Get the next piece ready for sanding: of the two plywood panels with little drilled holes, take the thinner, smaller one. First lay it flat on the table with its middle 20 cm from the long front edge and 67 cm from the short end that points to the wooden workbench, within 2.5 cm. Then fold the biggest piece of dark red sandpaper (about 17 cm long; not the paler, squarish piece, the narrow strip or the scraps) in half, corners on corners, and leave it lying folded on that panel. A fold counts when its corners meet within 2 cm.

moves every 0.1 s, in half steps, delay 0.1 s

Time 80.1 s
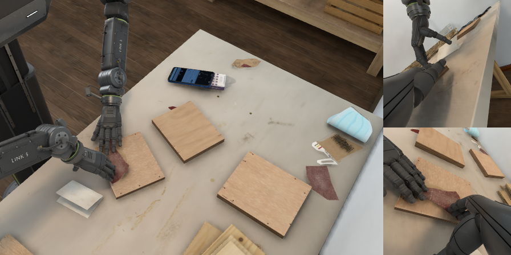C552 R443735396484599505599516506081t513489603i517590604m503589605r490590602l476588586e384655340 L445750432494592462491537592025t547413563i522380581m504371585r485377581l466395570e449677531

Lm497505506
Lm497505506r502505505
Ri501499500 Lm497504505
Lr502505505
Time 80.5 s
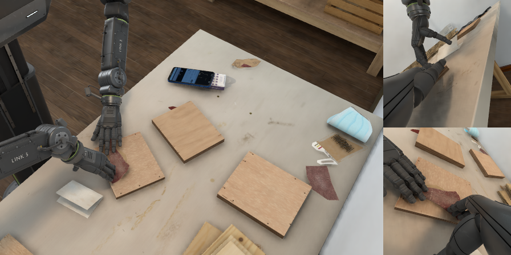C552 R443735396484599505599515506081t513489603i517589604m504589605r490590602l476588586e384655340 L445750432494592462491537592025t547413563i522380581m504372586r484378581l466395570e449677531

Lm497504504
Rm500510499 Lm497503504
Ri500501500 Lr502505506
Lm497503503
Rm500509500 Lm497506505r503505506
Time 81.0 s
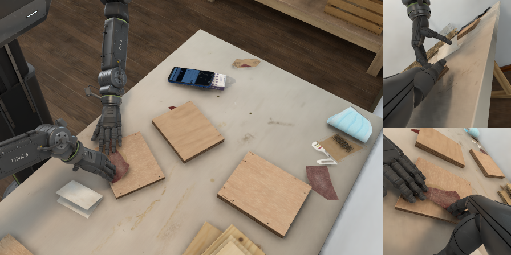C552 R443735396484599505599516506081t513489603i518589604m504590605r490590602l476588586e384655340 L445750432494592462491537592025t547413563i522380581m504371586r484378581l466395570e449677531

Ri499500500
Lm497503503r503506506
Lm498503503
hold
Rm500508501 Lm498503503
hold
Lr503506507
Rm499507500
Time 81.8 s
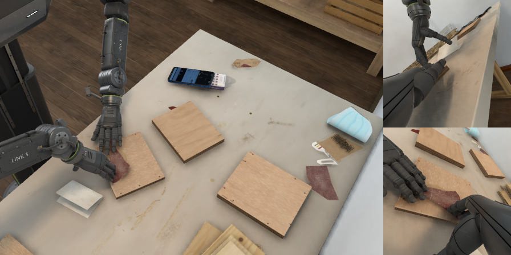C552 R443735396484599505599515506081t513489603i517589604m504591605r490590602l476588586e384655340 L446750432494592462491537592024t547413563i522380581m504372586r485378581l466395570e449677531

hold
Lr504507507
Lm498502503
hold
Lm498502502
Rm500506501 Lm498502501
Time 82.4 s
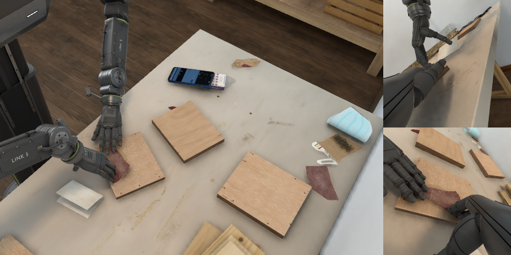C552 R443735396484599506599515507081t513489603i517589604m503591605r490590602l476588586e384655340 L446750432494592462491537592025t547413563i522380581m504372587r485378581l466395570e449677531

hold
hold
R496512499m499505501 L500508500m498502503
R496500499 L500510500m498503503
R497488501 Lm498502503
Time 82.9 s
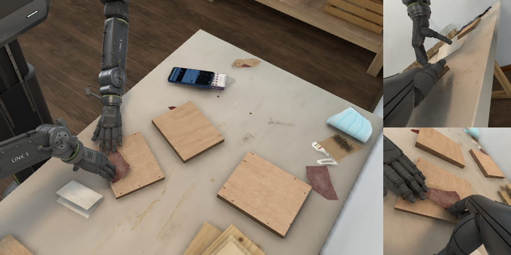C552 R443735396484599506599516506081t513489603i517589604m503591605r490590602l476588586e384655340 L446750432494592462491537592025t547413563i522380581m504372586r485378581l466395570e449678531

R497480508500498511500 Lm497502502r503508508
R497476520500492506500m499501500 Lr503508509
R493480531501484504500m500497500 Lr502509509
R492488540501478503500m501495499
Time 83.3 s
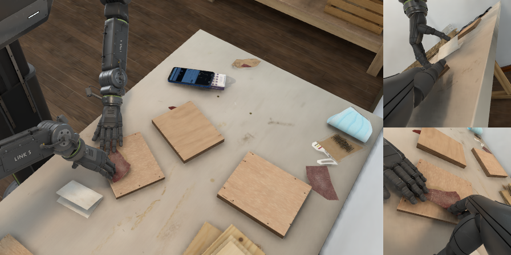C552 R443732397479598505598520508081t513489603i517589604m503595606r490590602l476588586e385653340 L446750432494592462491538592025t547413563i522380581m505371585r486377580l466395570e448678532

R492496540501478503500 Lr502509509
R495506532500484500500e524500511 Lr502509510
R496516522m500499500e517506512 Lr501509510
R498522510e509510510 Lr501510510
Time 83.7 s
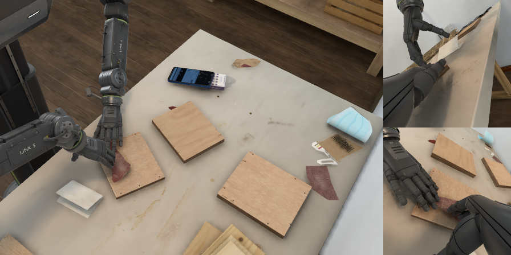C552 R442731403478597503596521519081t513489603i517589604m503590605r490590602l476588586e389653341 L446750432494592461491538592025t547413563i522380581m504371586r486377581l466395570e448678531

R498524506 Lm496502502
R497524501
R498522499 Lr501510510
R498522499i501500500
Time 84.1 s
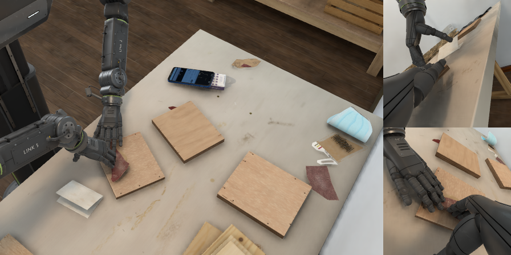C552 R442734405479598503596520520081t513489603i517589604m503589605r490590602l476588586e390654342 L446750432495592461491538592025t547413563i522380581m504371586r486378581l466395570e448678531

R496524499r500501501 Lr501510510
R496524499m500502501 L500508500
Lr502511510
Ri501502499m500503502r500502499
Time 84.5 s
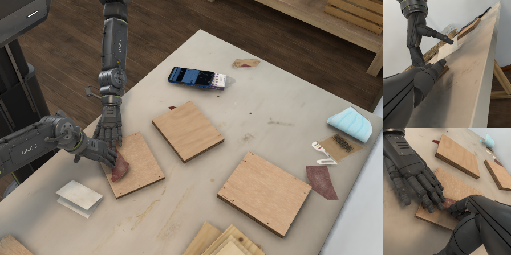C552 R442735405482598503596517520081t513489603i518588605m503588604r490589603l476588586e389655343 L446750432495592461491538592025t547413563i522380581m502371586r485378581l466395570e448678531

Lm498501502
Rm500504503r499503499 Lm499501502
Lr502511511
Rm500505503 Lm499501501
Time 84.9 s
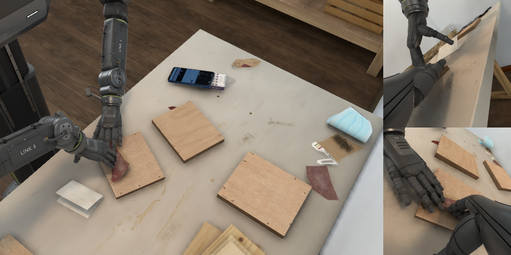C552 R442735405483598503597516520081t513489603i518589604m504588604r490589602l476588586e389656343 L446750432495592461491538592025t547413563i522380581m502371585r485378581l466395570e448678531

hold
Ri500501499m500506502
Lm499500500
Ri499500500m500507502 Lm500500499
Ri499499501r500499500
Ri500499501m500508501 Lm500500499r502512511
Rm499509500 Lm500500499
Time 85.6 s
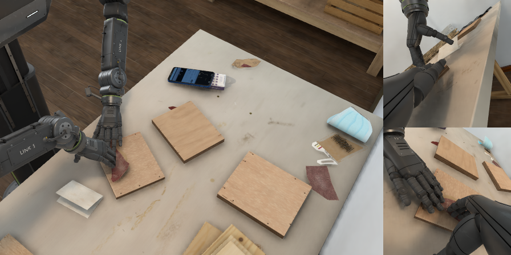C552 R442735405483599503597516520081t513489603i518590604m504587606r489591602l476588586e388656342 L446750432495592461491538592025t547413563i522380581m503371585r485378581l466395570e448678531

Lm500500498
Lm500500498
Rm499509499 Lm501500497
Rm499510499 Lm501499497
hold
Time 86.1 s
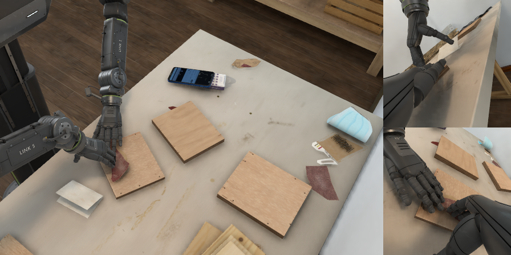C552 R442735405483599503597516520081t513489603i518589604m504588605r489590602l476588586e388656342 L446750432495592461491538592025t547413563i522380581m503371585r485378581l466395570e448678531

Rm499510500 Lm500500501
Lm500502503r502512512
Ri499500500m499510500 Lm500501502
Rm499511500
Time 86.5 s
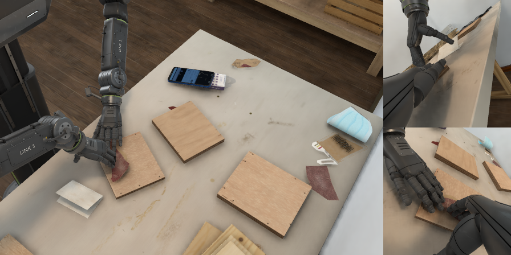C552 R442735405483599503597516520081t513489603i518589604m504589605r489590602l476588586e388656342 L446750432495592461491538592025t547413563i522380581m504371585r485378581l466395570e448678531

hold
hold
Lr502512511
Rm499511499
hold
Lr502512512
Rm499511499 Lr502513512
Ri501500500
hold
Rm499511499
hold
hold
hold
hold
Lr503513512
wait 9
Lr504513512
hold
hold
hold
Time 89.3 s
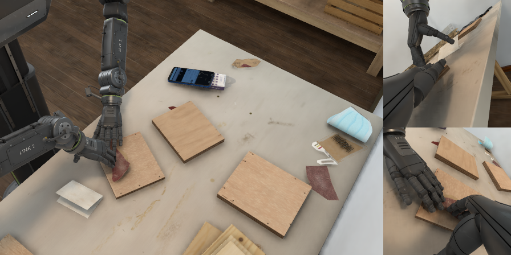C552 R442735405483599503597516520081t513489603i517589604m503590605r489591602l476588586e388656342 L446750432495592461490538592025t547413563i522380581m504371585r485378582l466395570e448678531

Rm499510499
hold
hold
Rm499509500
hold
Ri499500500
hold
Lr504514512
hold
Rm499509500
hold
Rm499508500
Ri500499500
hold
Lr503514513
Ri500501500
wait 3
Rm499508501
hold
Rm499507501
L500502500
L502484505508502501500
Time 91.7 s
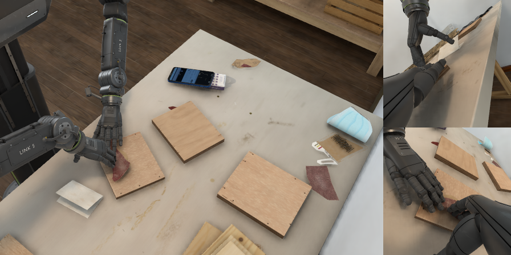C552 R442735405483599503597516520081t513489603i517589604m503590606r489591602l476588586e388656342 L446750432495592461490538592025t547413563i522380581m504371585r485378582l466395570e447678531

L506468506511504498500
L516458510512508496500r503512510
Rm499507500 L528460510510516495500r502508506
L546468508506528494500r501503502
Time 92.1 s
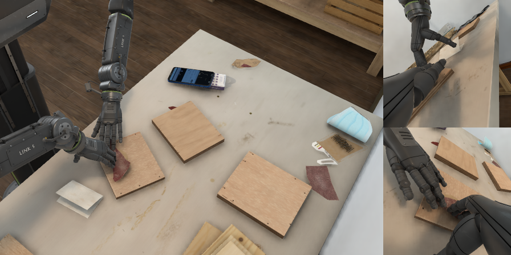C552 R442735405484599503597515520081t513489603i517589604m504590606r489590602l476588586e388656342 L447745433496594466493534594025t547413563i522380581m504371585r488390593l466395570e453674533

L560478505506536496500r498494495
Rm498507499 L571484504506542494500r497491492
L575486504506544494500r497491492
Rm498506500 L575486499506546494500r498493493
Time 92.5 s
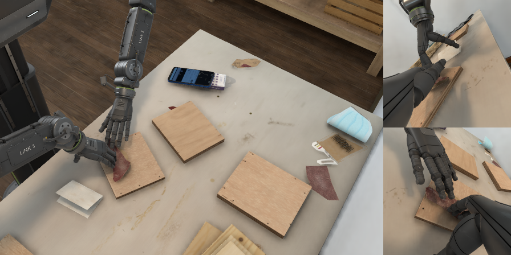C552 R442735405483599503597516520081t513489603i517590604m504591605r489591602l476588586e388656342 L456741434493595470514531594025t547413563i522380581m504371585r486384588l466395570e472664528

L569488491506546496500
Ri501499500 L561492477505546498500r500497497
Rr501499500 L553496464505546498500
L549498454505548498500
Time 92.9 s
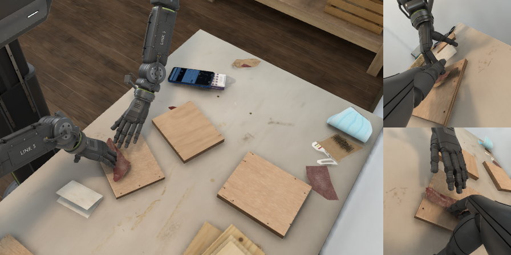C552 R442735405483599503597516520081t513489603i518589604m504590604r489590602l476588586e388656342 L466739432489596474539528588025t547413563i522380581m504371585r485379582l466395570e488652515

L544500448505548498500e534476393
Rm497506501 L542500447505548498500e523486396
L538500448505546498500e513492400
Rm497506502 L534502453503540497500e506496407
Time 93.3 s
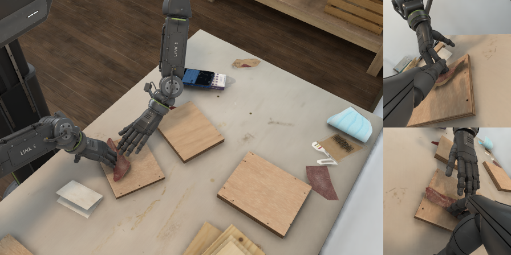C552 R443735405483599503597516521081t513489603i518589604m504590604r490590602l476588586e388656342 L473739424484597480562526574025t547413563i522380581m504371585r485378582l466395570e494647497

Ri500498501 L528508459503534499500
Ri500497501m497505502 L516518467
Ri500496501r500501500 L508528477500512500500
Ri500501500 L502534488
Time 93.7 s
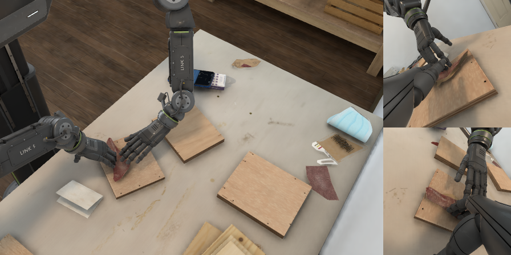C552 R442735405483599503597515521081t513489603i518587605m504590606r490590602l476588586e388656342 L477741417481597484574525562025t547413563i522380581m504371585r485378582l466395570e494648483

L504534495
L506532500501500498500
L506526502
L503518503
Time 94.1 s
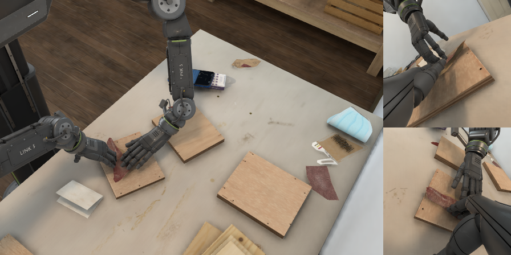C552 R443735405484599503597515521081t513489603i518588605m503591606r490591602l476588586e388656342 L478746416481597484575525561025t547413563i522380581m504371585r485378582l466395570e492653479

Rm497504500
hold
Ri500501500 Lm500501501
R494522498m497503501 Li501500500m500501502
hold
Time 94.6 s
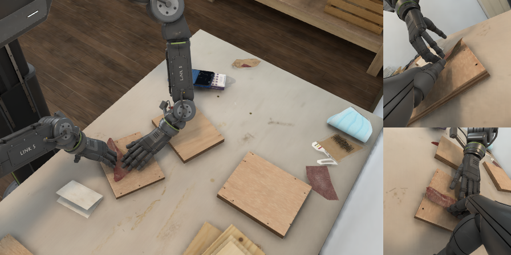C552 R442735405483599503597516521081t513489603i518589604m503591604r490591602l476588586e388656342 L478748416481597484575524561026t547413563i522380581m504370584r485378581l466395570e491654479

Lm500502502
Rm497502502 Lm500501501
Lm500502501
Ri500502499m498502502 Lm500502502
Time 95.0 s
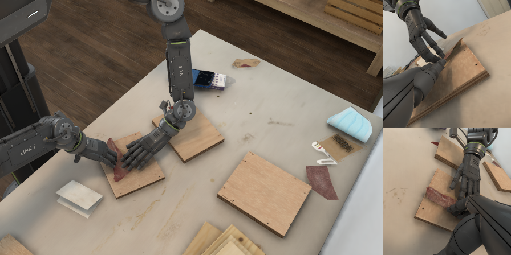C552 R443735405483599503597516521081t513489603i518588604m503591604r490591602l476588586e388656342 L478748416481597484575525561026t547413563i523380581m504370584r485378581l466395570e491654479

Lm500503503
Rm498501502
hold
Lm500503504
hold
Ri499504499m498500503
Li500500501
hold
Lm500504504
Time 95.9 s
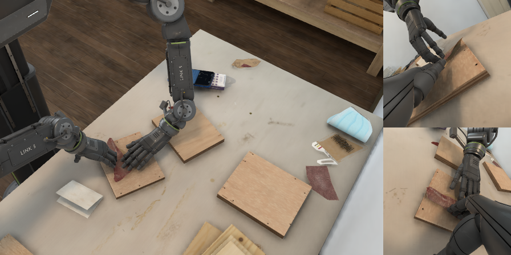C552 R443735405483599503597516521081t513489603i517589604m503591605r490591602l476588586e388656342 L478748416481597484575525561026t547413563i523379581m503370585r485378581l466395570e491654479

Ri500502499
Rm498499502 Lm501504504
Ri501501500
Ri501500500m499499502 Li500500499
hold
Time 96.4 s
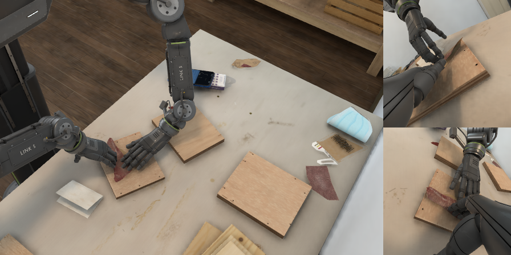C552 R443735405484599503597515521081t513489603i517592603m503591605r490591602l476588586e388656342 L478748416481597484575525561025t547413563i523379582m503371585r485378581l466395570e491654479

Ri501498501
Rm499498502 Li500500499m501504505
Ri500498501 Li499500499
Ri500498501 Li499500498
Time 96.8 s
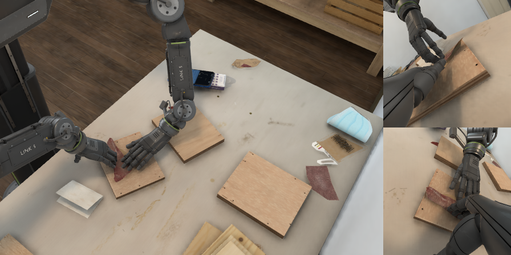C552 R443735405484599503597515521081t513489603i518591604m503591605r490591602l476588586e388656342 L478747416481597484575525561025t547413563i523380583m503371585r485378581l466395570e491654479

Li500500498
Rm498498503 Li500500497
Li500499496
Li500497493
Ri500499500 Li500497496
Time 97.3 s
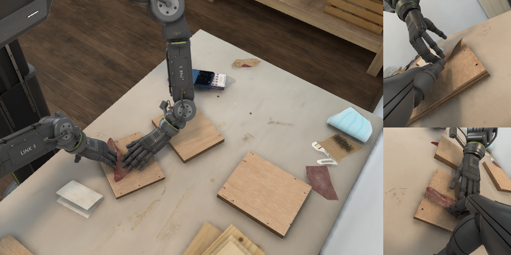C552 R443735405483599503597516521081t513489603i518589604m503590605r490591602l476588586e388656342 L478747416481597484575525561025t547413563i522381581m504371586r485378581l466395570e491654479

L500504500i500498499
R492520497i499499500m499497502 L501510498i500501504
R492516497 L501516498i500502504
R492506497i499500500 Lm501505505
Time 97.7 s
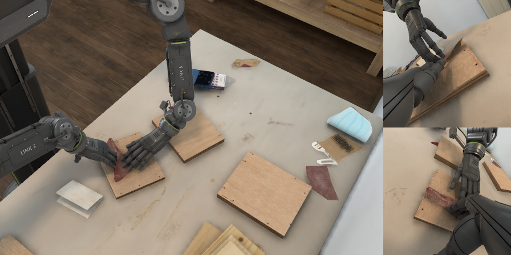C552 R443735405483599503597516521081t513489603i518588604m503590605r490591602l476588586e388656342 L478748416481597484575525561027t547413563i522377578m504370585r485378581l466395570e491654479

R492496497m499497503 L498512499
R494482500498498510500 L498508499i500502502m500508508
R494470506499496508500i501500500m499495502 Lr500502502
R494464523500492506500i501501500 Li500503503m499509510
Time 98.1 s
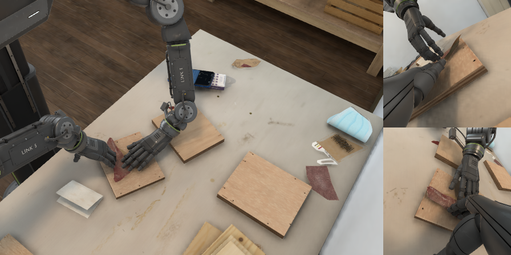C552 R442734405480598503596519521081t513489603i517589604m503591607r490591602l476588586e389655342 L478749416480596483575526561027t547413563i523378579m505368582r485377580l466395570e490656479

R492466540501490504500m500500498 Li500503504m499510510r500502503
R491480548499488502500m501502498 Lm499510511
R492496546500490500500m501503498 Lm499511511r499502503
R493512536500492500500 Li500503504m499511511
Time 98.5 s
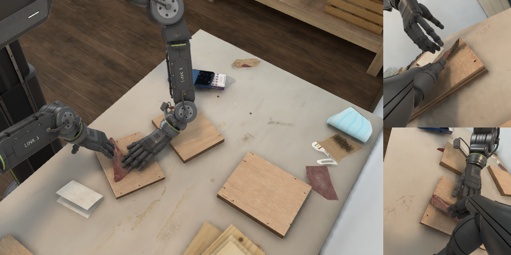C552 R441728410478598502594521526081t513489603i518590604m503588606r490591602l476588586e392653343 L478749416480596483575527561027t547413563i523378580m504369583r485377581l466395570e490656479

R494522523 Lm499511512
R493526514e509512512 Li500504504m499512512r500503502
R493524508e503512510 Li500502502m499512512
R494524506e502510507 Li500503503m499512512
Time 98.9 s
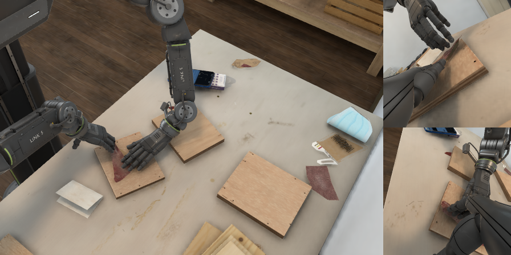C552 R440731415478597501593521529081t513489603i518590604m503590605r490591602l476588586e394656345 L478748416479596483575527560026t547413563i522379581m504370583r485378582l466395570e490656479

R494522504 Li500503503m499512512
R495522502 Lm498513513
R496522501i500499500r500499500 Lr500502502
R496522501 Li500503503
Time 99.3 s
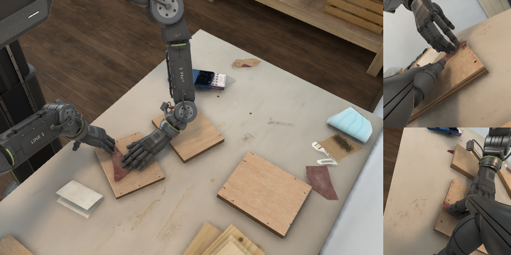C552 R440734415478598501594521529081t513489603i518590604m503590605r490591602l476588586e394657346 L478748416479596483575527560026t547413563i522379581m504370584r485379582l466395570e490656479

R496524501m501500501 Li500503503m498513513r500502503
Lm499514513r501501502
Rm502501502r499501501
Rm502502503 Lr501501501
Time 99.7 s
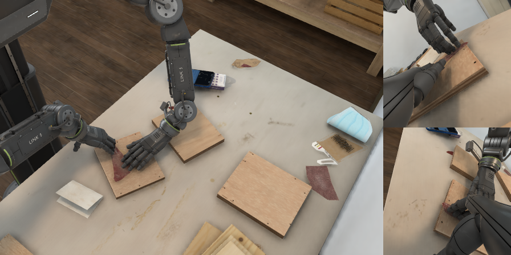C552 R440735415481598501594517529081t513489603i518589604m502588603r490589602l476588586e393658347 L478748416479596482575527560025t547413563i522380581m504370585r485379583l466395570e490656479

Lm498514513r501500501
Rm502503503
Rr499502499
Lm498515514r500501500
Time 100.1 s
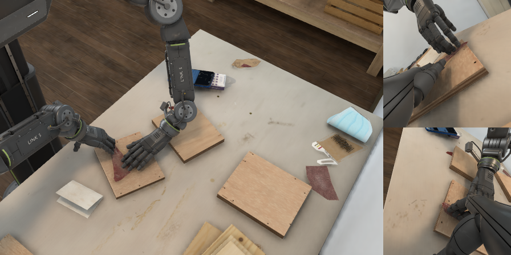C552 R440735416482598501594516529081t513489603i518589604m503588604r490589603l476588586e393659347 L478748416479596482575527560025t547413563i522380582m504370585r485379583l466395570e490656479

Ri500501500m503504503r499503499 Li501502502
Rr499502499
Rm503505502 Lr500500499
Rr500499500 Lr500501500
